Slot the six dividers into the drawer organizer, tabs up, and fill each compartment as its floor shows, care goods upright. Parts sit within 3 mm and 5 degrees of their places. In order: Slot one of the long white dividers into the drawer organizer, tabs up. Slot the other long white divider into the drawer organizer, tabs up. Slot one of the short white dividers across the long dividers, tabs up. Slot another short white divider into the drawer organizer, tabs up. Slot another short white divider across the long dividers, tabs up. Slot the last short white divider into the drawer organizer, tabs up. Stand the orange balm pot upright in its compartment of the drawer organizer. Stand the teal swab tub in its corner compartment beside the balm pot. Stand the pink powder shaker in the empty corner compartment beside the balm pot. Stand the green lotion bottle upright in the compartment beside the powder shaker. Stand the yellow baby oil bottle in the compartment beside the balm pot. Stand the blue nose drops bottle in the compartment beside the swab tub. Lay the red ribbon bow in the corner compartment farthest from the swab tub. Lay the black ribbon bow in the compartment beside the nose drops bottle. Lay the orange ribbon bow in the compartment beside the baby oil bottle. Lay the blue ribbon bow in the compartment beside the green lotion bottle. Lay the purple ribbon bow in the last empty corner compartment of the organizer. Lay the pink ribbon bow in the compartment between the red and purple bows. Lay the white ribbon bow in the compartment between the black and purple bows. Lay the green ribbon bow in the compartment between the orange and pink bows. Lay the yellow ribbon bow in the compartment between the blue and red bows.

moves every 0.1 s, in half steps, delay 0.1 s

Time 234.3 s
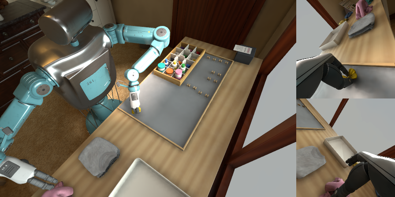C554 R396642271500600500590500456096t515488623i521606624m504606625e329645301 L471689364500600500482500598001t515466625i516444626m506457574e514619441

Lt501493498i502509497m500500497
L500490500
L500470500t501492498m500500497
L506448507t500495499i500504499m500500497
L520428521500496500500m500500497
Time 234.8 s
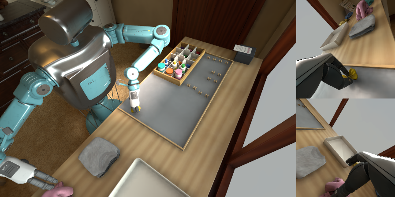C554 R396642271500600500590500456096t515488623i521606624m504606625e329645301 L471683364500600500482500598000t515466624i517445626m506456570e514615442

L540430541500492500500i500505498m500500497
L560448562502488499500m500500497e503460596
L575468577502484499500t501494498i501506498e499474618
L581478584500482500500t501495498i501505498e489490627
L581484584500482500500t501494498i501506498e478500626
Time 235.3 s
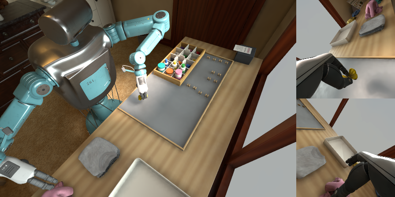C554 R396642271500600500590500456096t515488623i521606624m504606625e329645301 L487671381500600499471501596000t515466624i516445626m506456566e514607468

L581486584500484500500t501493498i501507498m500499499e466504621
L581488584502484499500t501494498i501505498
L583490583502482499500t501493498i501507498
L583488583502482499500t501492498m500500499
L581488584500482500500t501491498i501509497m500500498
